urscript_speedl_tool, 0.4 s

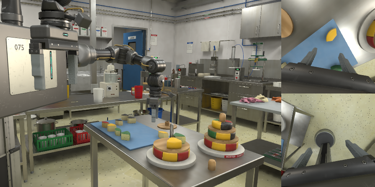R -192 56 524, 0 100 0, -29 0 -96, 110. L 84 323 1203, 0 100 -1, -23 -1 -97, 71. Base. Camera 439, 0 15 99, 100 -2 0

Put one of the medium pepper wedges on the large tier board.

speedl(in_tool([0.000, 0.000, 0.000, 0.00, 0.00, 0.00]), a=5) # right
rq_move(0) # right
speedl(in_tool([-0.132, -0.233, 0.014, 0.00, -0.01, -1.20]), a=5) # left
rq_move(90) # left
set_base([0.000, 0.000, 0.000])
